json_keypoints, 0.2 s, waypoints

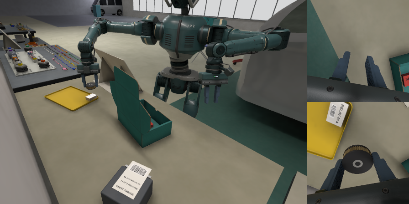R 457 -418 141, 13 7 -99, -45 89 0, 55. L 482 244 203, 20 12 -97, 46 -89 -2, 32. Base. Camera 1157 215 554, -81 -28 -51, -35 94 3
{"right": {"points": [441.8, -425.7, 259.8, 473.8, -450.9, 140.9, 439.9, -384.2, 141.2]}, "left": {"points": [457.7, 229.3, 319.4, 494.0, 221.0, 202.4, 470.5, 266.8, 203.2]}, "base": [0.0, 0.0, 0.000]}

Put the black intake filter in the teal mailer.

{"right": {"points": [432.1, -382.4, 282.0, 462.7, -404.1, 162.4, 427.2, -341.2, 163.7]}, "left": {"points": [457.5, 229.2, 319.3, 493.8, 220.9, 202.4, 470.3, 266.7, 203.1]}, "base": [0.0, 0.2, 0.000]}
